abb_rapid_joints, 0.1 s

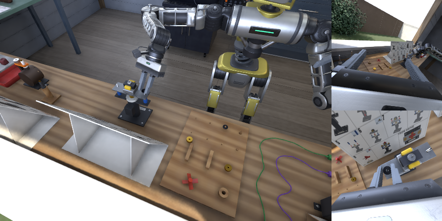R joints 66 83 -57 116 -114 79 52, 461 -420 198, 52 -18 -84, -33 -94 0, 23. L joints 26 26 19 138 -101 80 0, 404 177 364, 66 -75 -7, -74 -66 10, 110. Torso joints 399. Base. Camera 952 -175 716, -61 -19 -77, -30 95 0
T_ROB_R: MoveAbsJ [66.4,83.1,-56.8,115.8,-114.1,78.8,51.5], vmax, fine, tool0;
T_ROB_R: g_MoveTo 22.6;
T_ROB_L: MoveAbsJ [26.5,25.8,19.4,137.7,-100.5,80.1,0.3], vmax, fine, tool0;
T_ROB_L: g_MoveTo 110.0;
Set_torso [398.8];
Set_base [0.0,0.0,0.0];

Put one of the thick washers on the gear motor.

T_ROB_R: MoveAbsJ [65.3,83.3,-57.4,115.9,-115.0,77.3,52.1], vmax, fine, tool0;
T_ROB_R: g_MoveTo 0.4;
